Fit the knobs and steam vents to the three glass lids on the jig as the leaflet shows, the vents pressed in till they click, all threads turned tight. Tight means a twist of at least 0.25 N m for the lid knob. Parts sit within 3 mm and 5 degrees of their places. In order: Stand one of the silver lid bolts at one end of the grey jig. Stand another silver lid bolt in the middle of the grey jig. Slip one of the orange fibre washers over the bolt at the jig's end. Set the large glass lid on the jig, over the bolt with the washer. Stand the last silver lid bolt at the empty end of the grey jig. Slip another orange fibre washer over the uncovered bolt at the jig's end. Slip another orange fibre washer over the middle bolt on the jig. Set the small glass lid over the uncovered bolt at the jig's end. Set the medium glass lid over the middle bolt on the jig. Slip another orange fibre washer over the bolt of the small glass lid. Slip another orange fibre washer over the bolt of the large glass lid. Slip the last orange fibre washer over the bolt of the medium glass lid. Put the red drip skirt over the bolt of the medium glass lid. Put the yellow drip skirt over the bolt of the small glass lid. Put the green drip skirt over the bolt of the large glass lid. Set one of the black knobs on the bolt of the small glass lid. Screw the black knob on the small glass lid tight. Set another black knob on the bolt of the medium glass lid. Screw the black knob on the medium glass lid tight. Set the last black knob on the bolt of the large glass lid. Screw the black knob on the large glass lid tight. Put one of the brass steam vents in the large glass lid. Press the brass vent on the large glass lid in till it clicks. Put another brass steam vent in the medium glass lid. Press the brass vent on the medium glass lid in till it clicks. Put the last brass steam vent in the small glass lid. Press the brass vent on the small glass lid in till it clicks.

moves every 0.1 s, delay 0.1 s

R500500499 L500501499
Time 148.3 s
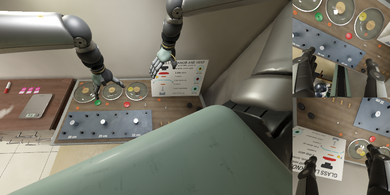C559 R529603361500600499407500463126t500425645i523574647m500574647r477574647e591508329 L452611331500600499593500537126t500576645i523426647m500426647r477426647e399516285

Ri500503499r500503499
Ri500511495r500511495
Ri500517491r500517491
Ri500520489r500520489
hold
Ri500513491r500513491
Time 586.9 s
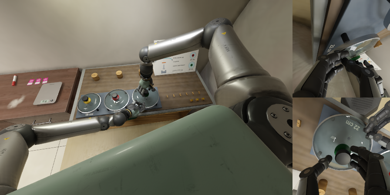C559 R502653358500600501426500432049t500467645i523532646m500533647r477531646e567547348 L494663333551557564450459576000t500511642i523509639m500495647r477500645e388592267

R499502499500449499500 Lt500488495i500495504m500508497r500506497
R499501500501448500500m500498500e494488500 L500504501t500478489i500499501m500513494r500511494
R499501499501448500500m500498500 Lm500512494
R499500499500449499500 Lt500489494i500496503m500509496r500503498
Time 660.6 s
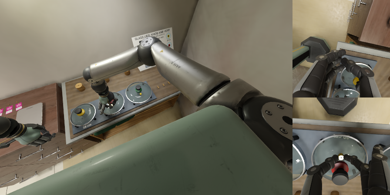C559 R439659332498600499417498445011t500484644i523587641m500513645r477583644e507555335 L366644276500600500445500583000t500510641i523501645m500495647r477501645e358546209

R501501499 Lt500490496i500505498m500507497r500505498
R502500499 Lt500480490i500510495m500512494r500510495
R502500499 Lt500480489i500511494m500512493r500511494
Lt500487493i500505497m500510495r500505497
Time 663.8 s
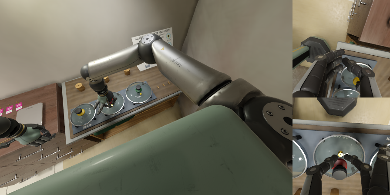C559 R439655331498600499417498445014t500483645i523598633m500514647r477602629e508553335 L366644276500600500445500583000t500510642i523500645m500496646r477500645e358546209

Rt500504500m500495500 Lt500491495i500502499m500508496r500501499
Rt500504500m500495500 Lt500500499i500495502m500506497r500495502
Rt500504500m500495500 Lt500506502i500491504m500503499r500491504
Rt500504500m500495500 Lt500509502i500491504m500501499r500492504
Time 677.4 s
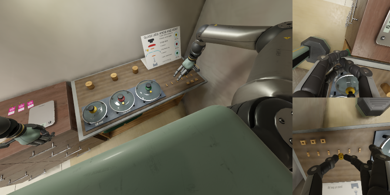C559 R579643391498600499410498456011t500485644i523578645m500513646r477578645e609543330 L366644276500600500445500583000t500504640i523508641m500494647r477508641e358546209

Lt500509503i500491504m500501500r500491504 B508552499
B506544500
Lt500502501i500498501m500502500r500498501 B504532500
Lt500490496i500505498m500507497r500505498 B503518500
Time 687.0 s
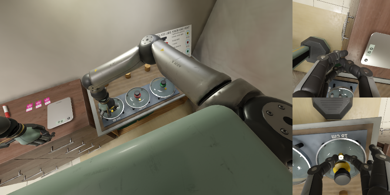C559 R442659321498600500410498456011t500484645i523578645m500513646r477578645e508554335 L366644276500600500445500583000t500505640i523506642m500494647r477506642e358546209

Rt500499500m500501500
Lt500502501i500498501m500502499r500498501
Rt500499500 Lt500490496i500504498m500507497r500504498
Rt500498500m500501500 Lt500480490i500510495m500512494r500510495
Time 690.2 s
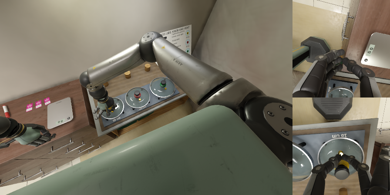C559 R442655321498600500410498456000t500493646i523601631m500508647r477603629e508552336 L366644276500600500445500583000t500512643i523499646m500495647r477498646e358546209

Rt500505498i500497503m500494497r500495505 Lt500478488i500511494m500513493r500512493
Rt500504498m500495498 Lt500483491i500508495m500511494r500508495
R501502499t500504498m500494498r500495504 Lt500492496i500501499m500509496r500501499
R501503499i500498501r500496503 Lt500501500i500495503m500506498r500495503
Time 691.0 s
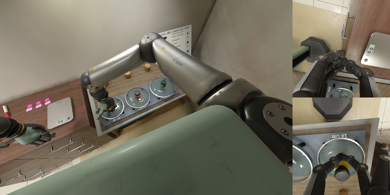C559 R442656321498600500410498456000t500494645i523597634m500507647r477595635e508553336 L366644276500600500445500583000t500509641i523501645m500494647r477501645e358546209

Rt500515492m500477487 Lt500490496i500505497m500507497r500505497
Rt500523486i500498501m500465477r500497502 Lt500480490i500510494m500512494r500510494
Rt500525484m500463474r500495503 Lt500480489i500510494m500512493r500510494
R501503499t500524485i500496503m500464475r500494504 Lt500487493i500505498m500510495r500505498
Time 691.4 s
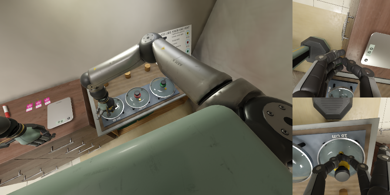C559 R442656321498600500410498456000t500495644i523595636m500506646r477592638e508553336 L366644276500600500445500583000t500508641i523502643m500496646r477502643e358546209

R501504499i500493504r500493504 Lt500496498i500498502m500508497r500498502
R501505499i500493504r500494504 Lt500504501i500493504m500505498r500493504
R501507499i500495503 Lt500509504i500491505m500501500r500491505
R501508499i500494503r500496502 Lt500508503
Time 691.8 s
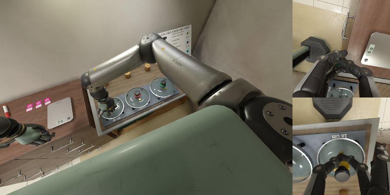C559 R442656321498600500410498457000t500495644i523587640m500506646r477585642e508553336 L366643276500600500445500583000t500506640i523505643m500494647r477505643e358546209

R501509499i500494503r500499500
R501511500 Lt500496498i500501499m500505498r500501499
R501512500i500495502r500499500 Lt500485493i500507496m500510496r500507496
Rr500497501 Lt500478489i500511494m500513494r500511494
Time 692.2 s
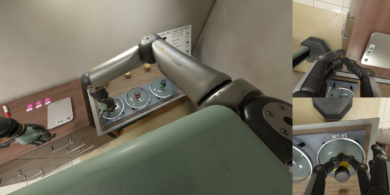C558 R441657321498600500410498456000t500496644i523581644m500506646r477582643e507553336 L366644277500600500445500583000t500512643i523499646m500495647r477499646e358546210

Ri500497501r500496502 Lt500483491i500508496r500508496
Rr500497501 Lt500492496i500501500m500509496r500501500
Lt500500499i500495502m500506497r500495502
R501510499 Lt500506502i500491504m500503499r500492504
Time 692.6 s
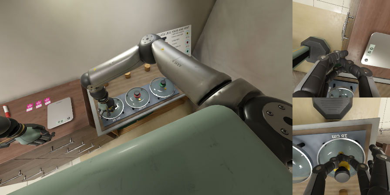C558 R441657321498600500410498456000t500496643i523578645m500506646r477579645e507553336 L366644277500600500445500583000t500505640i523508641m500494647r477508641e358546210

R501506499 Lt500508503i500492504m500501500r500492504
R501503499 Li500494503r500494503
R501499499 Lt500502501i500498501m500501500r500498501
R501497499t500521487i500501500m500466477r500501500 Lt500491496i500505498m500507497r500504498
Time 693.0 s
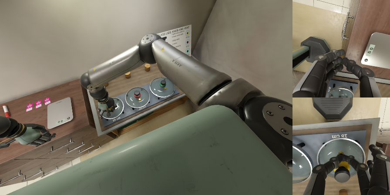C559 R442657321498600500410498456000t500495644i523578645m500506646r477578645e508553335 L366644276500600500445500583000t500512642i523499646m500495647r477499645e358546209

Rt500510494i500509495m500480488r500510495 Lt500481490i500510495m500512494r500510495
Rt500492500i500518490m500502498r500517491 Lt500480488i500510494m500513493r500510494
R502500500t500484501i500518489m500513500r500522485 Lt500487493i500505497m500510495r500505497
Ri500514491m500513501r500517488 Lt500496498i500498501m500507497r500498501
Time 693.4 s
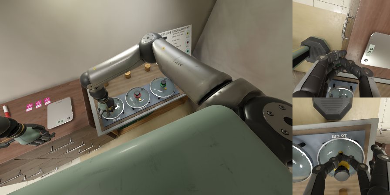C559 R442656321498600500410498457000t500494644i523585641m500506646r477586641e508553336 L366643276500600500445500583000t500506640i523506642m500495647r477506642e358546209

Ri500511492 Lt500503501i500493504m500504498r500493504
Rr500504496 Lt500509503i500490505m500501500r500490505
Rr500503497
Lt500506502
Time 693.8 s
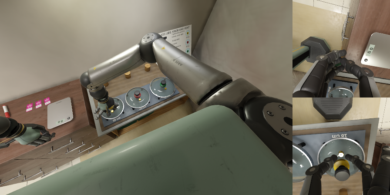C559 R442656321498600500410498456020t500480645i523601631m500518646r477601631e508553336 L366643276500600500445500583000t500508641i523502644m500494647r477502644e358546209

Rm500501500r500504496 Lt500496499i500502499m500505498r500502499
Rr500504496 Lt500485493i500508496m500510495r500508496
Lt500478489i500511494m500513493r500511494
Lt500483491i500508496m500511495r500508496
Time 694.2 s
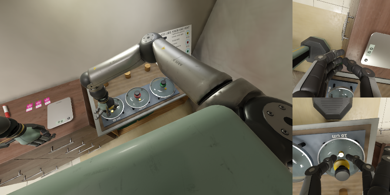C559 R442656321498600500410498456022t500479645i523602629m500519647r477599632e508553336 L366643276500600500445500583000t500510642i523500645m500496646r477500645e358546209

R501501499 Lt500492496i500501500m500509496r500501500
R501503499 Lt500500499i500495503m500506498r500495503
R501505499 Lt500506502i500492504m500503499r500492504
R501507500e497500498 Lt500509503i500492504m500501500r500492504
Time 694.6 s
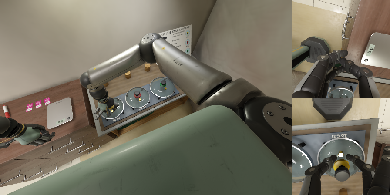C559 R442656321498600500410498456023t500479645i523602629m500519647r477599632e508553336 L366643276500600500445500583000t500506640i523506642m500494647r477506642e358546209

R501507500
R501507500 Lt500502501i500498501m500502499r500498501
R502505499 Lt500490496i500504498m500507497r500504498
Lt500480490i500510495m500512494r500510495
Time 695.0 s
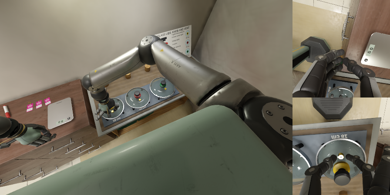C559 R442660321498600500410498456023t500479645i523602629m500519647r477599632e508555335 L366644276500600500445500583000t500513643i523499646m500495647r477499646e358546209

R501502500 Lt500480489i500510494m500512494r500510494
Rt500499501 Lt500487493i500505497m500510495r500505497
Lt500496498i500498501m500507497r500498501
Lt500503501i500493504m500504498r500493504
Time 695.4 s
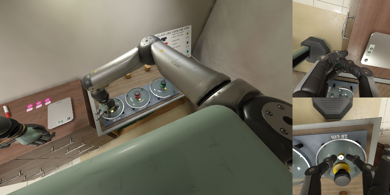C559 R442660321498600500410498456022t500480644i523602629m500519647r477599632e507555335 L366644276500600500445500583000t500505640i523508641m500494647r477508641e358546209

Rt500498501 Lt500509503i500490505m500501500r500490505
hold
hold
Lt500497499i500501500m500504499r500501500
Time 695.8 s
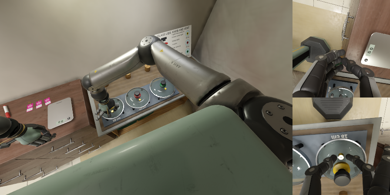C559 R442660321498600500410498456022t500480645i523602629m500519647r477599632e507555335 L366644276500600500445500583000t500511642i523499645m500494647r477499645e358546209

Lt500486494i500507497m500509496r500507497
R501502499t500498501 Lt500478489i500512494m500513494r500512494
R500502499t500501500m500498500r500503497 Lt500482490i500509495r500509495
Rt500505500m500495500 Lt500491495i500502499m500509496r500502499
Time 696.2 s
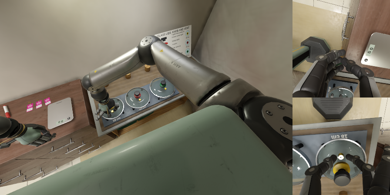C559 R442660321498600500410498456023t500479645i523602629m500519647r477599632e507555335 L366644276500600500445500583000t500507641i523504643m500496646r477504643e358546209

Rt500505500 Lt500499499i500495502m500506497r500495502
Rt500505500m500495500 Lt500506502i500492504m500503499r500492504
Rt500501499m500497499 Lt500509503i500491504m500501500r500491504
Rt500505498i500498502m500492497r500502498
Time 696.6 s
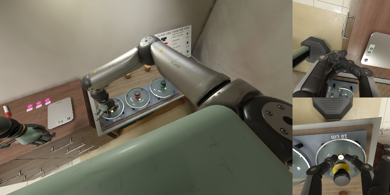C559 R441660321498600500410498456016t500482645i523602629m500516647r477599633e507555335 L366644276500600500445500583000t500506640i523505642m500494647r477505642e358546209

Rt500510496i500495504m500484493r500499500 Lt500504502i500497502m500501500r500497502
Rt500514494i500494505m500479490r500496503 Lt500491496i500504498m500506497r500504498
Ri500494505r500495504 Lt500481490i500510495m500512494r500510495
Rt500513495i500494505r500496503 Lt500479488i500511494m500513493r500511494
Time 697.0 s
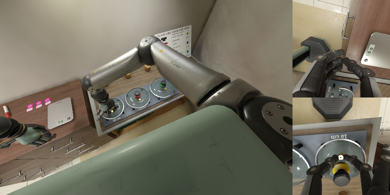C559 R441660320498600500410498456011t500484644i523598633m500512646r477595636e507555335 L366644276500600500445500583000t500512643i523499646m500496647r477499645e358546209

Ri500494505 Lt500486493i500506497m500510495r500506497
Ri500493505r500498501 Lt500495498i500498501m500508497r500498501
Lt500502501i500493504m500505498r500493504
Rr500498501 Lt500509503i500490505m500501500r500490505
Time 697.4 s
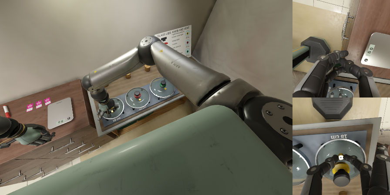C559 R441660320498600500410498456010t500485644i523592638m500512646r477590639e507555335 L366644276500600500445500583000t500505640i523507641m500494647r477507641e358546209

R502501500i500497502r500496502
R503501500i500497502r500495503 Lt500506502
Lt500497499i500501499m500504498r500501499
Ri500499500r500495502 Lt500486494i500507497m500509496r500507497
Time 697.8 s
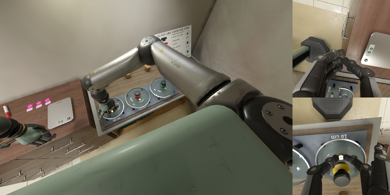C559 R442660321498600500410498456010t500485644i523588641m500513646r477586641e507555335 L366644276500600500445500583000t500512642i523498646m500495647r477498645e358546209

Lt500478489i500511495m500513494r500511495
Lt500482490
Ri500497502r500496502 Lt500491495i500502499m500509496r500502499
Ri500495503 Lt500499499i500496502m500506497r500496502
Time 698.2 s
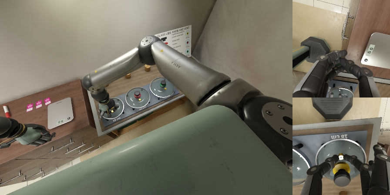C559 R442660321498600500410498456010t500485644i523586641m500513646r477581643e508555335 L366644276500600500445500583000t500505640i523507642m500494647r477507642e358546209

Lt500506502i500492504m500503499r500492504
Ri500498501 Lt500508503i500491504m500501500r500491504
R502501500 Lt500507502
Lt500503501i500497501r500497501
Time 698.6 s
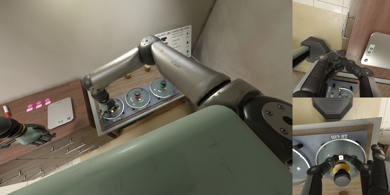C559 R442660321498600500410498456010t500485644i523582644m500513646r477578645e508555335 L366644276500600500445500583000t500509641i523501645m500494647r477501644e358546209

R503501500 Lt500492496i500504498m500507497r500504498
Lt500482491i500509495m500512494r500509495
R502501500 Lt500479489i500511494m500513493r500511494
Lt500486493i500506497m500510495r500506497
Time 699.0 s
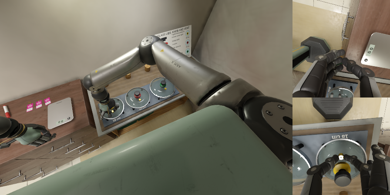C559 R442660321498600500410498456010t500485644i523582644m500513646r477578645e508555335 L366644276500600500445500583000t500509641i523502644m500496646r477502644e358546209

Lt500495498i500499501m500508497r500499501
Lt500503501i500493504m500505498r500493504
Lt500509503i500490505m500502500r500490505
Lt500508503m500501500
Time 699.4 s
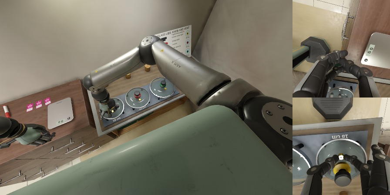C559 R442660321498600500410498456010t500485644i523582644m500513646r477578645e508555335 L366644276500600500445500583000t500506640i523505642m500494647r477505642e358546209

hold
Lt500496499i500501500m500505498r500501500
Lt500485493i500508496m500510495r500508496
Rt500508497i500499500m500487494 Lt500478488i500511494m500513493r500511494
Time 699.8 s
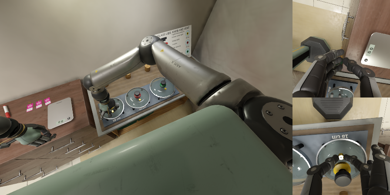C559 R442660321498600500410498456010t500485644i523582644m500513646r477578645e508555335 L366644276500600500445500583000t500512643i523498646m500495647r477498646e358546209

Rt500502499i500499500m500497499 Lt500482490i500509495r500509495
Rt500499500i500501500m500501500 Lt500491495i500502499m500509495r500502499
Ri500501500 Lt500500499i500495503m500507497r500495503
Rt500499500 Lt500506502i500491505m500503499r500491505
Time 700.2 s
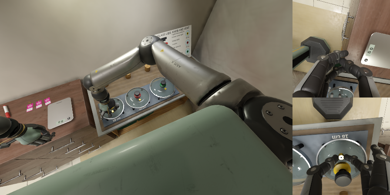C559 R442660321498600500410498456012t500484644i523582644m500514646r477578645e508555335 L366644276500600500445500583000t500504640i523508641m500494647r477508640e358546209

Rt500498500m500500499 Lt500509503i500491504m500501500r500491504
Rt500497500m500502500 Li500494503r500494503
Rt500497500 Lt500504501i500497501m500501500r500497501
Rt500497500 Lt500492496i500504498m500507497r500504498
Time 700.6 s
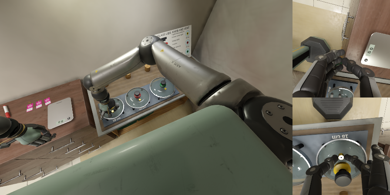C559 R442660321498600500410498456015t500483643i523583644m500515646r477578645e508555335 L366644276500600500445500583000t500512642i523499645m500494647r477499645e358546209

Lt500481491i500509495m500512495r500509495
Rt500497501 Lt500479490i500511495m500513494r500511495
Lt500486493i500506497m500510495r500506497
Lt500495498i500499501m500508497r500499501
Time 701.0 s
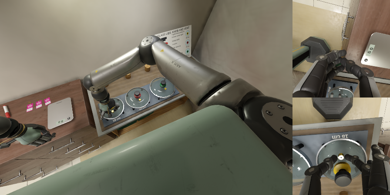C559 R442660321498600500410498457018t500481643i523582644m500516646r477578645e508555335 L366644276500600500445500583000t500506640i523505642m500495647r477505642e358546209

R501500500 Lt500503501i500493504m500505498r500493504
R501497500 Lt500509503i500490505m500501500r500490505
R501493500
R501490499t500501500i500508495m500502500r500510495
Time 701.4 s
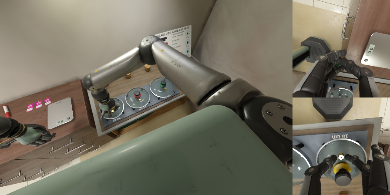C559 R442659321498600500410498456019t500480644i523582644m500517646r477578645e508554335 L366644276500600500445500583000t500508641i523502644m500494647r477502644e358546209

R501488499t500500501i500510493r500515491 Lt500497499i500501499m500504498r500501499
R502487499i500511493r500516491 Lt500486493i500507496m500509495r500507496
R502487500i500511492m500502501r500513491 Lt500479489i500511494m500513493r500511494
R501489500i500511492r500511491 Lt500482490m500512494
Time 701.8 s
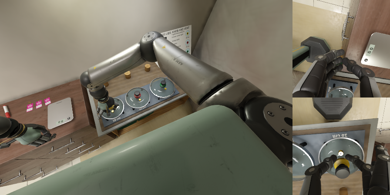C559 R442654321498600500410498456021t500480645i523591638m500518646r477590639e509551336 L366644276500600500445500583000t500510642i523500645m500496646r477500645e358546209

R501493499i500508493r500506495 Lt500491495i500502499m500509496r500502499
Rr500503497 Lt500499500i500495503m500507498r500495503
Ri500503497 Lt500506502i500491505m500503499r500491505
Rr500504496 Lt500509503i500491504m500501500r500491504
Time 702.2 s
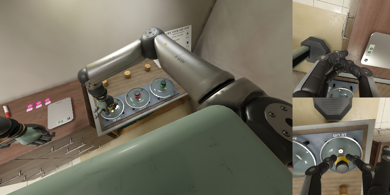C559 R442651321498600500410498456023t500479645i523601631m500520647r477598634e509549336 L366644276500600500445500583000t500505640i523506641m500494647r477506641e358546209

R501500500r500506495 Li500494503r500494503
Rr500507494 Lt500504501i500497501m500501500r500497501
Lt500492496i500504498m500507497r500504498
Lt500481491i500510495m500512494r500510495
